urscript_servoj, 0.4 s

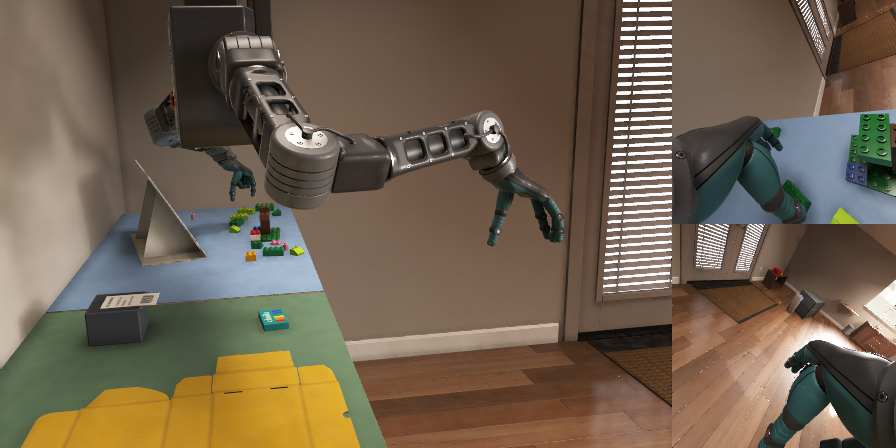R joints 0 65 -6 114 48 -61 28, 506 -407 1020, 0 0 -100, 100 0 0, 96, tips 15 -12 123, 21 106 124, 4 106 125, -13 107 122. L joints -49 44 56 67 79 -43 -29, 136 849 900, -3 4 -100, -80 -59 1, 56, tips 15 2 124, 15 -95 125, 6 -43 74, -10 -40 66. Torso joints 548. Base. Camera -115 -1445 1334, 24 94 -23, 97 -26 -3
servoj([-0.0066, 1.1312, -0.1046, 1.9897, 0.8396, -1.0672, 0.4848]) # right
rq_move(0) # right
set_thumb([0.015, -0.012, 0.123]) # right
set_index([0.021, 0.106, 0.124]) # right
set_middle([0.004, 0.106, 0.125]) # right
set_ring([-0.013, 0.107, 0.122]) # right
servoj([-0.8580, 0.7675, 0.9788, 1.1777, 1.3872, -0.7419, -0.5112]) # left
rq_move(107) # left
set_thumb([0.015, 0.002, 0.124]) # left
set_index([0.015, -0.095, 0.125]) # left
set_middle([0.006, -0.043, 0.074]) # left
set_ring([-0.010, -0.040, 0.066]) # left
set_torso([0.548])
set_base([0.000, 0.000, 0.0000])

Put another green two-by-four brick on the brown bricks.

servoj([-0.0074, 1.1310, -0.1047, 1.9908, 0.8386, -1.0674, 0.4858]) # right
servoj([-0.7024, 0.8335, 0.7469, 1.0098, 0.7973, -0.5898, 0.2378]) # left
set_base([0.000, 0.000, 0.0002])
